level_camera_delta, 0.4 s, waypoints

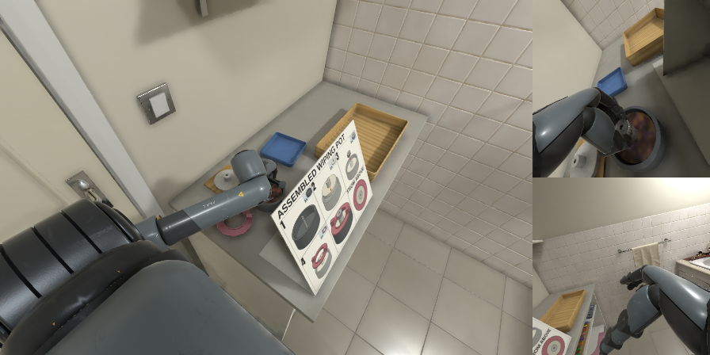R 499 316 85, -24 61 76, 89 -18 42, 96, tips 17 -13 122, 29 106 123, 6 107 125, -18 107 121. L 5 619 496, 0 100 1, -32 1 -95, 25, tips 17 -26 123, 25 -68 125, 6 -66 124, -14 -43 56. Base. Head 38 49. Camera 694, 0 76 65, 100 0 0

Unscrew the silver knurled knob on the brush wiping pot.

R500500500 L501498501500530500507t500504500i500496500m500496500r500501501 B500500500
